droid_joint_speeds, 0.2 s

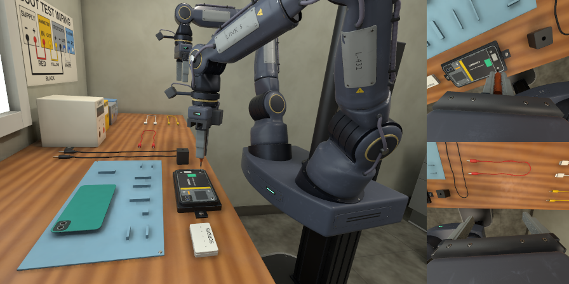R joints -5 -1 -13 91 -20 88 -8, 362 -361 1069, 0 0 -100, 0 -100 0, 110. L joints -6 35 36 107 -40 64 -150, 382 27 896, 0 0 -100, -55 -84 -1, 14. Torso joints 437. Camera 550 571 1085, -33 -90 -27, -94 32 7

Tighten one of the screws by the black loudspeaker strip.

[0.00, 0.00, 0.00, 0.00, 0.00, 0.00, 0.00, 0.00, 0.01, 0.01, 0.01, -0.01, 0.01, 0.01, -0.13, 1.00, 0.000]
